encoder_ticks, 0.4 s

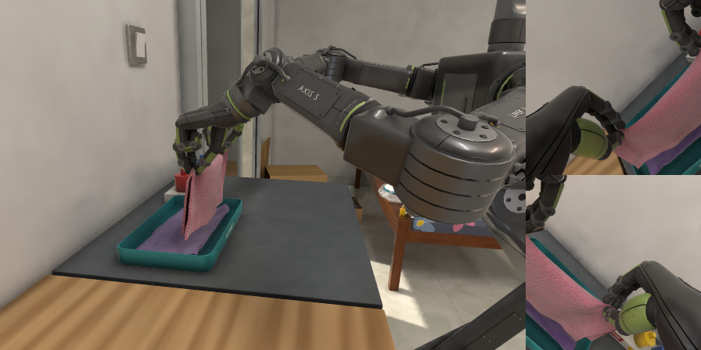R joints 101 16 -99 90 -131 67 -105, 602 14 178, 26 -2 -97, 95 18 25, 1, tips 16 40 123, 23 57 126, 6 56 125, -10 43 56, -22 42 51. L joints 74 46 -63 101 49 -67 38, 606 190 178, 26 -1 -97, -94 24 -25, 0, tips 17 -40 123, 25 -54 125, 7 -53 125, -10 -43 56, -22 -41 51. Torso joints 395. Base. Camera 416 800 346, 10 -96 -28, -99 -11 2
3193,2235,925,3076,560,2816,848,1,16,40,123,23,57,126,6,56,125,-10,43,56,-22,42,51,2895,2576,1329,3199,2602,1289,2484,0,17,-40,123,25,-54,125,7,-53,125,-10,-43,56,-22,-41,51,395,0,0,2048

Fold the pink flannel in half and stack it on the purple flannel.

3145,2169,902,2850,472,2668,795,0,17,58,116,21,44,121,5,45,120,-11,43,56,-21,41,51,2891,2468,1323,2970,2534,1453,2405,0,18,-59,115,21,-43,121,6,-43,120,-10,-43,56,-21,-41,51,396,0,0,2048
